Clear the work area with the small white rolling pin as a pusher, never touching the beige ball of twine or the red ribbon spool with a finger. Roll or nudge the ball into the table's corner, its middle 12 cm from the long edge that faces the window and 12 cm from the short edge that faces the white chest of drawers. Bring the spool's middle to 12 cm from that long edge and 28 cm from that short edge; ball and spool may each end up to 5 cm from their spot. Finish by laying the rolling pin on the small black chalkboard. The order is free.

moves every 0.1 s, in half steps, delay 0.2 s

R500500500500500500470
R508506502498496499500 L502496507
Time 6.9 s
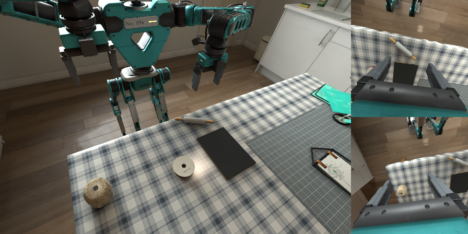C547 R450571357500600500589500547094e381528379 L539594388500600500588500547094e578549450

R521516506496492499500 L507488519
R542530514495484496500 L515474535
R563542519491474494500 L521462553
R574552524490468491500 L524456563
R580556526488466491500e546498482 L524458563
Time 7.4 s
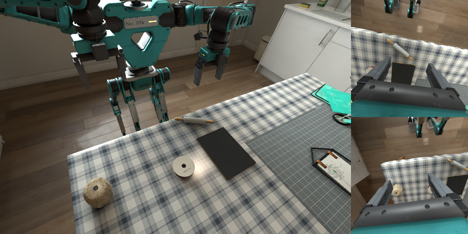C547 R457576359502600497584500555090e384528378 L541590394500600500588500547094e580548454

R584558527489466489500 L521464551
R586558528491466487500 L516472540
R584560525491466487500 L512482526
R584558527491466487500e564514480 L506488514
R585558530492466485500e564514484 L502494509
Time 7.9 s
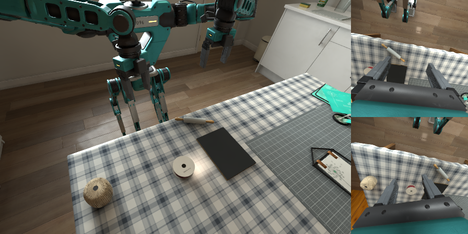C547 R480592367514598489562500579064e398529372 L547580408500600500588500547094e585545467

R586558528494466486500
R586558528494464486500
R587558530494464484500
R583556529496466484500
R578552525498470485500
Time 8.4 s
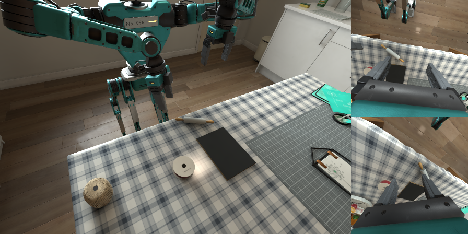C547 R504608375529595490532500595064e416535367 L547579410500600500588500547094e586545469

R566544522497474487500
R551532518496480491500
R534520511498486493500e528512504
R519512505499492496500
R508506500501496498500
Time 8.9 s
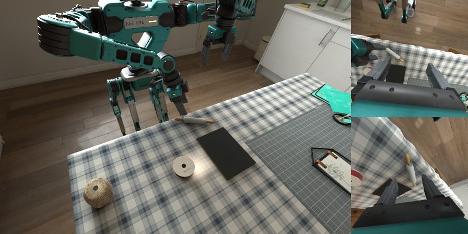C547 R522620382541591496508500600064e431546365 L547579410500600500588500547094e586545469

R504504501
hold
L502500501
hold
L500500500
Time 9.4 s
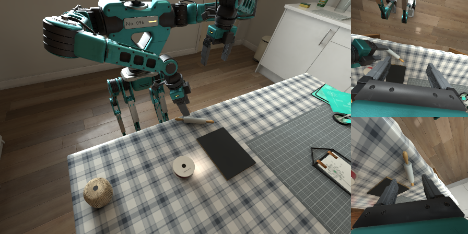C547 R524622382542591498505500600064e433547365 L547579410500600500588500547094e586545469

hold
R501508498
R504524499
R508542500
R511558499
R508560500
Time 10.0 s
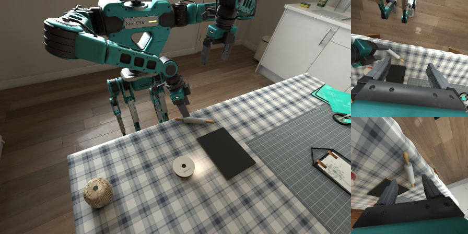C547 R524624382542591498505500600064e434548365 L547579410500600500588500547094e586545469

R504550499
R502534499
R498520499
R498510499
R500504500
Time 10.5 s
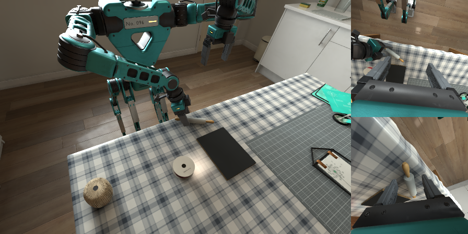C547 R526638382542591498505500600064e438557366 L548579410500600500588500547094e586545469

hold
hold
R500498500500500500460
R500498500500500500460
R500500500500500500460
R500500500500500500460
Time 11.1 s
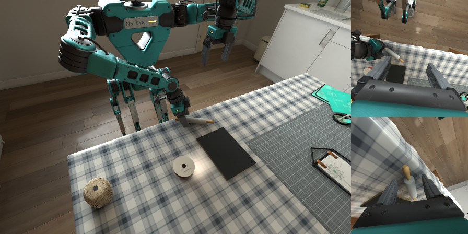C547 R526639382542591498505500600064e438558365 L548579410500600500588500547094e586545469

R500500500500500500460
R500500500500500500460
hold
hold
hold
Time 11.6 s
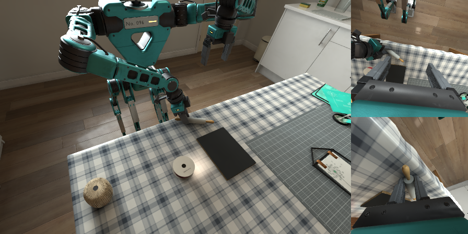C547 R526639382542591498505500600026e438558365 L548579410500600500588500547094e586545469

R501492498500502500500
R501480496501504498500
R505478491502510499500
R506488485504516499500
R508494479506524500500
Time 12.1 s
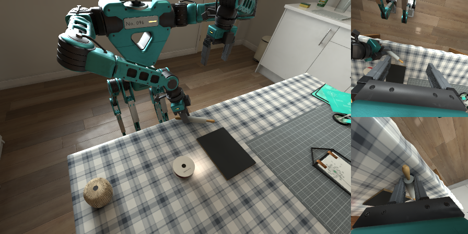C547 R526636381543590497508499600025e438556365 L548579410500600500588500547094e586545469

R510494472509532498500
R512494470509536498500
R513496468507536496500
R513496468507536496500
R511496468507536496500
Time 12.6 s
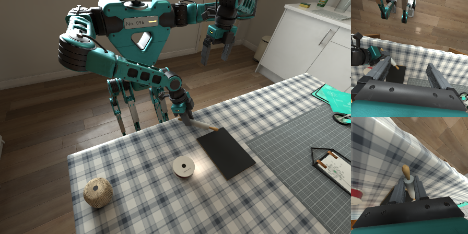C547 R529634374542590492535492593025e438557366 L548579410500600500588500547094e586545469

R513494468507534496500
R513494468508534494500e512500503
R513494468506536493500e509494505
R511494466506536493500
R511496468506536493500
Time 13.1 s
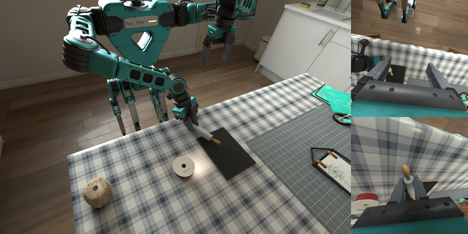C547 R532633365542589484564483575025e440557366 L547579410500600500588500547094e586544469

R511494468506536493500
R513494468504534493500
R511494468504534493500
R511496468505536491500
R513494468503536490500
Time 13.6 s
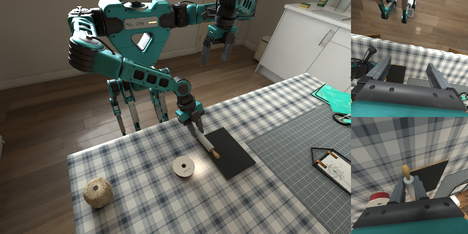C547 R535632356541588474584475548025e443558367 L548579410500600500588500547094e586545469

R511494466500536492500
R509494467502536492500
R511496468503534490500
R511496468501534490500
R511494468498536491500
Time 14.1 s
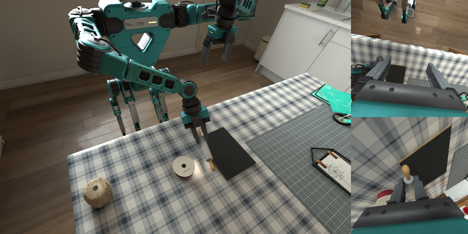C547 R538630347537585463593467516025e448560369 L548579410500600500588500547094e586545469

R509492465498536491500
R509494467498534491500
R511494468499534489500
R508496469498534491500
R508496471498532493500
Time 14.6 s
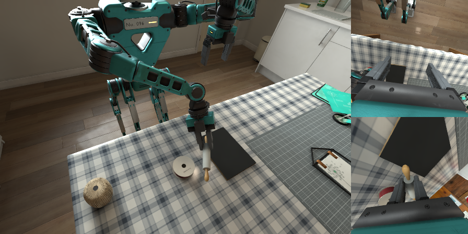C547 R541629337530582452590458485025e454562373 L547579410500600500588500547094e586545469

R507494475498528493500
R505496481497522495500
R504498486497514497500
R502498492499506498500
R501498498499502498500
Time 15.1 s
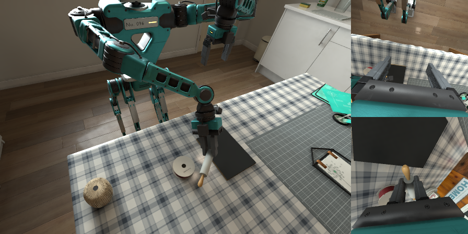C547 R543628331521580444580453463025e462565378 L547579410500600500588500547094e586545469

R500500500500502500500
hold
hold
hold
R499516498
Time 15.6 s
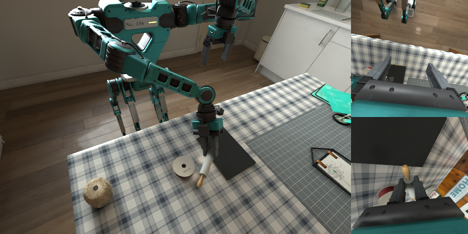C547 R543628330520580443579452461025e463565379 L548579410500600500588500547094e586545469

R497532497500502500500
R489538501
R479534507498502499500
R470520511
R464508519
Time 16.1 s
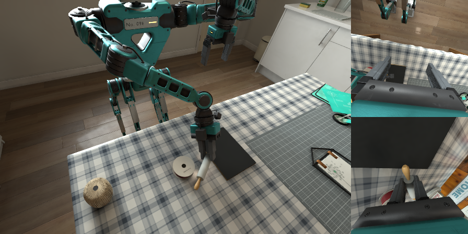C547 R541634330519579442578452460025e463568379 L548579410500600500588500547094e586545469

R449500526
R435500534
R426500536
R425500538
R427500538
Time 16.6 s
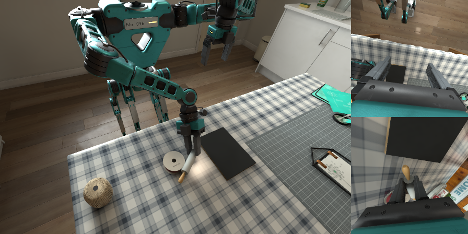C547 R528636337520579442578451460025e451564371 L548579410500600500588500547094e586545469

R428500536
R438500531
R454500523
R469502514
R483502510
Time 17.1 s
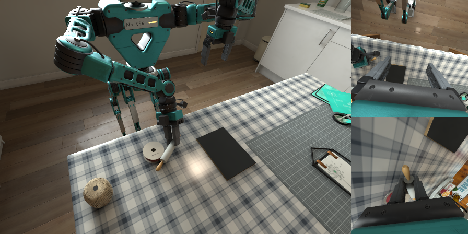C547 R509636347520579442578451460025e435558365 L547579410500600500588500547094e586545469

R493500504
hold
hold
R507486496
R511470489500502500500
R502458476502506501500
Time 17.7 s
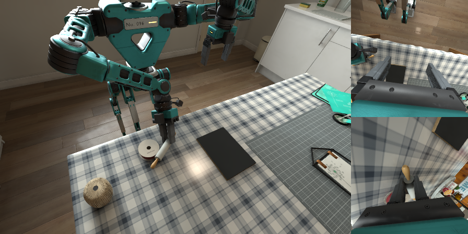C547 R506636348519579442578452460025e432558364 L548579410500600500588500547094e586545469

R488454461500512500500e485466500
R471454440500522500500
R459458422500528500500
R451468412500532500500
R449478407499534502500
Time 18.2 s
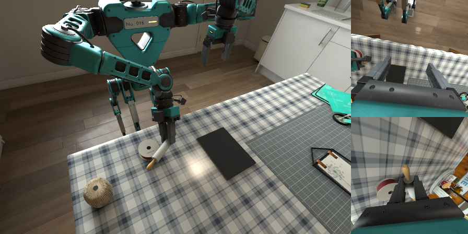C547 R504625339513579441573452452025e430551364 L547579410500600500588500547094e586545469

R449486407498534501500
R447492407498536499500
R447494407500536500500
R448494409500534500500
R451494414498532499500
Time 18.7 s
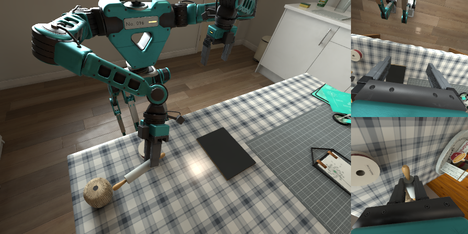C547 R490620314493579440554452431025e426552363 L548579410500600500588500547094e586545469

R457494422498528499500
R467494437498522499500
R475496454498518501500
R485498473499510502500
R494498486500504500500
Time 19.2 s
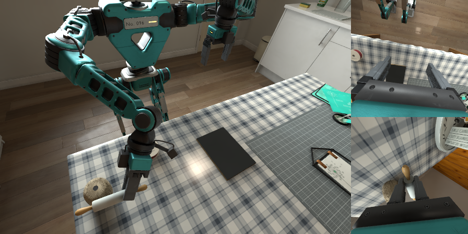C547 R477618291477580444532452418025e431557364 L548579410500600500588500547094e586545469

R498498493
R501500498
hold
R500500500500502500500
hold
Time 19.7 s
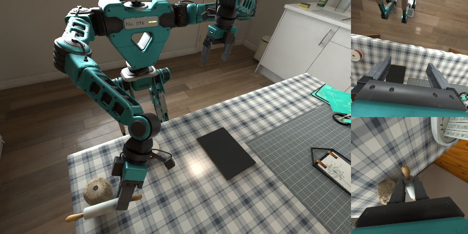C547 R474618287473580445528452417025e435559364 L548579410500600500588500547094e586545469

hold
R500516500
R500534500
R499558502
R498570501
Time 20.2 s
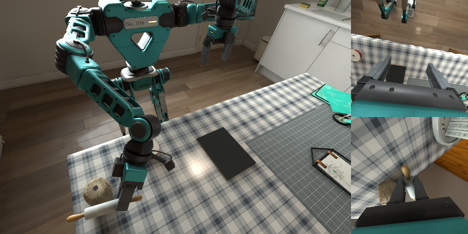C547 R474621287473580446527452416025e435560365 L547579410500600500588500547094e586545469

R496564505
R496548514
R493526525
R489510534
R484500543
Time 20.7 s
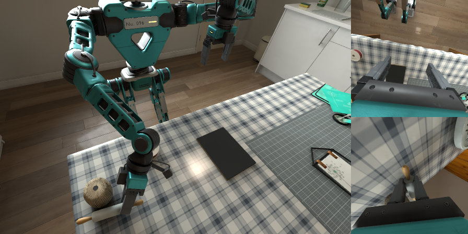C547 R474636289473579446527452416025e437568365 L548579410500600500588500547094e586545469

R481500553
R480500557
R480500559e464474494 Le500498500
R483498553
R486500544
